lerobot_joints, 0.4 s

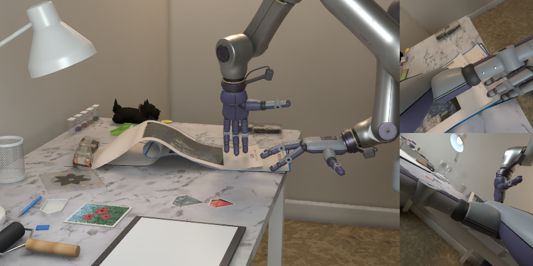R joints -68 78 114 31 -63 -10, 333 275 716, 35 32 -88, 66 58 47, 106, tips 134 1 35, 29 123 134, 5 158 122, -21 151 116. L joints 9 34 104 -19 36 -39, 457 356 797, -35 31 -88, -62 63 47, 104, tips 134 -1 35, 31 -135 128, 6 -110 138, -20 -139 124. Camera -645 1591 1284, 69 -68 -26, -70 -71 0
{"right_j1.pos": -67.6, "right_j2.pos": 78.4, "right_j3.pos": 113.9, "right_j4.pos": 31.2, "right_j5.pos": -63.3, "right_j6.pos": -10.1, "right_grip.pos": 100, "right_thumb_x.pos": 134.1, "right_thumb_y.pos": 1.0, "right_thumb_z.pos": 34.8, "right_index_x.pos": 29.3, "right_index_y.pos": 123.4, "right_index_z.pos": 133.8, "right_middle_x.pos": 5.5, "right_middle_y.pos": 158.1, "right_middle_z.pos": 122.3, "right_ring_x.pos": -21.2, "right_ring_y.pos": 150.7, "right_ring_z.pos": 116.2, "left_j1.pos": 9.0, "left_j2.pos": 34.0, "left_j3.pos": 104.5, "left_j4.pos": -19.5, "left_j5.pos": 35.8, "left_j6.pos": -39.1, "left_grip.pos": 99, "left_thumb_x.pos": 134.3, "left_thumb_y.pos": -1.4, "left_thumb_z.pos": 35.0, "left_index_x.pos": 30.5, "left_index_y.pos": -134.6, "left_index_z.pos": 127.8, "left_middle_x.pos": 5.5, "left_middle_y.pos": -110.0, "left_middle_z.pos": 137.6, "left_ring_x.pos": -19.9, "left_ring_y.pos": -138.7, "left_ring_z.pos": 124.5}

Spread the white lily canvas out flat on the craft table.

{"right_j1.pos": -67.4, "right_j2.pos": 78.4, "right_j3.pos": 113.3, "right_j4.pos": 31.5, "right_j5.pos": -61.2, "right_j6.pos": -11.2, "right_grip.pos": 100, "right_thumb_x.pos": 134.1, "right_thumb_y.pos": 1.0, "right_thumb_z.pos": 34.8, "right_index_x.pos": 28.2, "right_index_y.pos": 115.2, "right_index_z.pos": 137.3, "right_middle_x.pos": 5.5, "right_middle_y.pos": 158.0, "right_middle_z.pos": 122.4, "right_ring_x.pos": -20.9, "right_ring_y.pos": 150.5, "right_ring_z.pos": 116.3, "left_j1.pos": 9.1, "left_j2.pos": 34.3, "left_j3.pos": 104.6, "left_j4.pos": -19.6, "left_j5.pos": 35.4, "left_j6.pos": -39.1, "left_grip.pos": 99, "left_thumb_x.pos": 133.7, "left_thumb_y.pos": -0.6, "left_thumb_z.pos": 34.9, "left_index_x.pos": 30.6, "left_index_y.pos": -134.1, "left_index_z.pos": 128.2, "left_middle_x.pos": 5.5, "left_middle_y.pos": -109.9, "left_middle_z.pos": 137.7, "left_ring_x.pos": -19.5, "left_ring_y.pos": -138.5, "left_ring_z.pos": 125.0}
